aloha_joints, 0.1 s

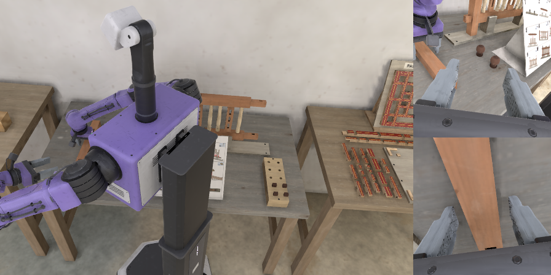R joints 64 13 82 49 -94 -79 129, 596 -151 39, 12 -20 -97, 86 50 0, 68. L joints 65 46 81 73 142 82 -141, 479 120 200, -24 -94 -25, -97 25 1, 60. Torso joints 830. Base. Camera -478 587 1276, 34 -63 -69, -85 -53 7
[1.134, 0.807, 1.410, 1.267, 2.486, 1.426, -2.462, 0.64, 1.118, 0.221, 1.433, 0.858, -1.636, -1.382, 2.257, 0.73, 0.830, 0.000, 0.000, 0.000]

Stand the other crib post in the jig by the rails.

[1.134, 0.806, 1.410, 1.267, 2.486, 1.426, -2.462, 0.64, 1.104, 0.205, 1.424, 0.815, -1.646, -1.344, 2.230, 0.73, 0.831, 0.000, 0.000, 0.000]
